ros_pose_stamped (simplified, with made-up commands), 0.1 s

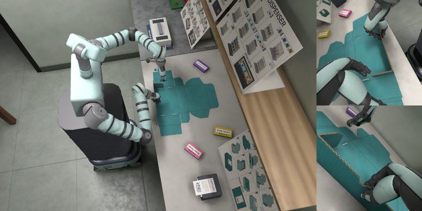R 412 -28 50, 0 0 -100, 100 -5 0, 0, tips 12 31 104, 18 40 105, 2 41 104. L 459 127 120, -24 34 -91, -37 83 41, 72, tips 13 4 104, 17 -79 106, 3 -81 105. Base. Camera 359 -894 1526, 4 49 -87, 99 -15 -4
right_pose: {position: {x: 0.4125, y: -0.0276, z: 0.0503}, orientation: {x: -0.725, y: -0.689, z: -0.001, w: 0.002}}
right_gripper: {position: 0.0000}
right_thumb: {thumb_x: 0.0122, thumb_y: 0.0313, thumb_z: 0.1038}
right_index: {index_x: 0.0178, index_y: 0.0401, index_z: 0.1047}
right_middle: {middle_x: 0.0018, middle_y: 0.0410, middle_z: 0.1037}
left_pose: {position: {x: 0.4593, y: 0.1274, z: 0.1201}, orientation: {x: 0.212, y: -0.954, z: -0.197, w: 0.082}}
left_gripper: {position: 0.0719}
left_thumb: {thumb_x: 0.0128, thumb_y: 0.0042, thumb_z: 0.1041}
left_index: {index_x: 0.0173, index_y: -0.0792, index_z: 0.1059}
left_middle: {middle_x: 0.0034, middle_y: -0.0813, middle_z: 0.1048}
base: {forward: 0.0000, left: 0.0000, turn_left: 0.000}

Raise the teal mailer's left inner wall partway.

right_pose: {position: {x: 0.4122, y: -0.0280, z: 0.0445}, orientation: {x: -0.725, y: -0.688, z: 0.001, w: 0.003}}
right_thumb: {thumb_x: 0.0179, thumb_y: 0.0660, thumb_z: 0.0833}
right_index: {index_x: 0.0147, index_y: 0.0172, index_z: 0.0907}
right_middle: {middle_x: 0.0046, middle_y: 0.0322, middle_z: 0.0981}
left_pose: {position: {x: 0.4722, y: 0.1380, z: 0.1198}, orientation: {x: 0.333, y: -0.914, z: -0.200, w: 0.117}}
left_gripper: {position: 0.0498}
left_thumb: {thumb_x: 0.0128, thumb_y: -0.0098, thumb_z: 0.1041}
left_index: {index_x: 0.0173, index_y: -0.0702, index_z: 0.1049}
left_middle: {middle_x: 0.0034, middle_y: -0.0683, middle_z: 0.1048}
